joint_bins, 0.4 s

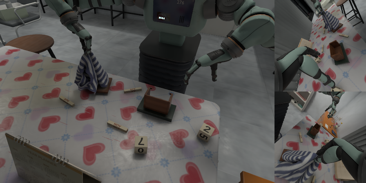R joints 49 75 -24 109 132 -88 -10, 472 -249 199, 0 0 -100, 26 97 0, 0, tips 12 31 106, 18 41 105, 4 44 106. L joints 50 68 -22 118 115 -87 18, 472 201 202, 0 0 -100, -50 87 0, 81, tips 13 10 103, 18 -89 104, 3 -90 105. Torso joints 186. Base. Camera 963 171 530, -70 -28 -66, -39 92 3

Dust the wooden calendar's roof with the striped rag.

128 128 128 128 128 128 128 0 128 128 128 128 128 128 128 128 128 128 128 128 128 128 128 128 255 128 128 128 128 128 128 128 128 128 128 128 128 128
